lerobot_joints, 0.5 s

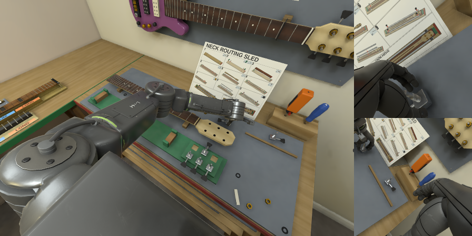R joints 104 81 -101 119 83 -56 18, 482 -305 258, 0 0 -100, 92 39 0, 81, tips 13 -10 103, 18 89 104, 3 90 105, -11 90 102, -24 88 86. L joints 68 16 -93 71 35 -65 83, 624 55 35, -1 0 -100, -98 -21 1, 36, tips 12 -15 104, 20 -64 105, 6 -64 105, -8 -34 56, -18 -33 50. Torso joints 853. Base. Head 33 52. Camera 117 39 616, 51 34 -79, 55 -84 0
{"right_j1.pos": 103.9, "right_j2.pos": 80.8, "right_j3.pos": -100.6, "right_j4.pos": 118.7, "right_j5.pos": 82.7, "right_j6.pos": -56.0, "right_j7.pos": 18.0, "right_grip.pos": 100, "right_thumb_x.pos": 12.7, "right_thumb_y.pos": -10.4, "right_thumb_z.pos": 103.3, "right_index_x.pos": 17.7, "right_index_y.pos": 89.0, "right_index_z.pos": 104.3, "right_middle_x.pos": 3.3, "right_middle_y.pos": 89.6, "right_middle_z.pos": 105.3, "right_ring_x.pos": -10.5, "right_ring_y.pos": 89.9, "right_ring_z.pos": 102.2, "right_little_x.pos": -23.7, "right_little_y.pos": 87.9, "right_little_z.pos": 85.7, "left_j1.pos": 68.1, "left_j2.pos": 16.4, "left_j3.pos": -93.0, "left_j4.pos": 70.8, "left_j5.pos": 34.6, "left_j6.pos": -65.1, "left_j7.pos": 82.8, "left_grip.pos": 44, "left_thumb_x.pos": 12.3, "left_thumb_y.pos": -15.2, "left_thumb_z.pos": 104.3, "left_index_x.pos": 20.2, "left_index_y.pos": -63.5, "left_index_z.pos": 105.5, "left_middle_x.pos": 5.7, "left_middle_y.pos": -63.7, "left_middle_z.pos": 105.3, "left_ring_x.pos": -8.2, "left_ring_y.pos": -33.8, "left_ring_z.pos": 55.6, "left_little_x.pos": -17.6, "left_little_y.pos": -32.5, "left_little_z.pos": 50.4, "t1.pos": 853.0, "forward.pos": 0.0, "left.pos": 0.0, "turn_left.pos": 0.0, "pan.pos": 33.4, "tilt.pos": 52.1}

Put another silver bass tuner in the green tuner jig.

{"right_j1.pos": 103.9, "right_j2.pos": 80.8, "right_j3.pos": -100.6, "right_j4.pos": 118.7, "right_j5.pos": 82.8, "right_j6.pos": -56.0, "right_j7.pos": 18.0, "right_grip.pos": 100, "right_thumb_x.pos": 12.5, "right_thumb_y.pos": -10.3, "right_thumb_z.pos": 103.3, "right_index_x.pos": 17.8, "right_index_y.pos": 89.0, "right_index_z.pos": 104.3, "right_middle_x.pos": 3.3, "right_middle_y.pos": 89.6, "right_middle_z.pos": 105.3, "right_ring_x.pos": -10.6, "right_ring_y.pos": 89.9, "right_ring_z.pos": 102.2, "right_little_x.pos": -23.7, "right_little_y.pos": 87.8, "right_little_z.pos": 85.8, "left_j1.pos": 67.5, "left_j2.pos": 16.1, "left_j3.pos": -93.1, "left_j4.pos": 70.0, "left_j5.pos": 34.1, "left_j6.pos": -64.4, "left_j7.pos": 82.9, "left_grip.pos": 32, "left_thumb_x.pos": 12.3, "left_thumb_y.pos": -20.2, "left_thumb_z.pos": 104.3, "left_index_x.pos": 20.2, "left_index_y.pos": -57.5, "left_index_z.pos": 105.5, "left_middle_x.pos": 5.7, "left_middle_y.pos": -58.7, "left_middle_z.pos": 105.3, "left_ring_x.pos": -8.3, "left_ring_y.pos": -34.0, "left_ring_z.pos": 55.1, "left_little_x.pos": -17.4, "left_little_y.pos": -32.4, "left_little_z.pos": 50.4, "t1.pos": 853.0, "forward.pos": -0.1, "left.pos": 0.1, "turn_left.pos": 0.0, "pan.pos": 33.3, "tilt.pos": 52.1}
